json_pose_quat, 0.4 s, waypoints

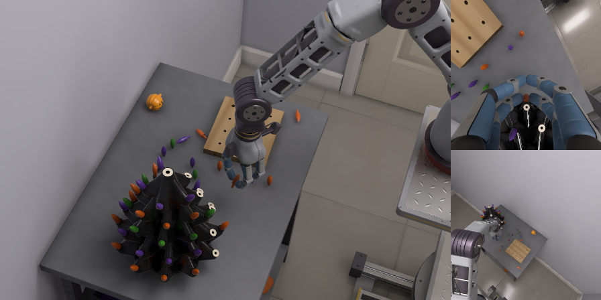R 752 281 120, 0 6 -100, -83 56 4, 0, tips 18 -6 146, 18 7 146, -18 12 147, -18 -13 147. Camera 486 1271 1545, 18 -58 -79, -93 -35 4
{"arm": {"position": [0.752, 0.281, 0.120], "rotation": [0.015, -0.468, 0.883, 0.028], "gripper": 0.000, "thumb": [0.018, -0.006, 0.146], "index": [0.018, 0.007, 0.146], "middle": [-0.018, 0.012, 0.147], "ring": [-0.018, -0.013, 0.147]}}

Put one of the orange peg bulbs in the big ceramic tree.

{"arm": {"position": [0.765, 0.307, 0.095], "rotation": [0.025, -0.450, 0.891, 0.043], "thumb": [0.018, -0.004, 0.145], "index": [0.018, 0.003, 0.145], "middle": [-0.018, 0.007, 0.145], "ring": [-0.018, -0.007, 0.145]}}
